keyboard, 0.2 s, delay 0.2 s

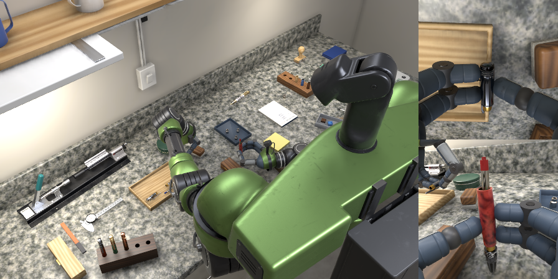R 104 1145 1128, -88 5 48, 48 0 88, 9, tips 0 -13 129, 12 13 131, -12 12 130. L -95 1167 1112, 0 100 0, 77 0 64, 9, tips 0 12 129, 12 -15 130, -12 -12 130. Base. Camera 1206, 0 70 72, 100 1 0

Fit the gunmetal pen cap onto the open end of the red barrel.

R> x9 L> d4 r7 w5 i3 e1 x4
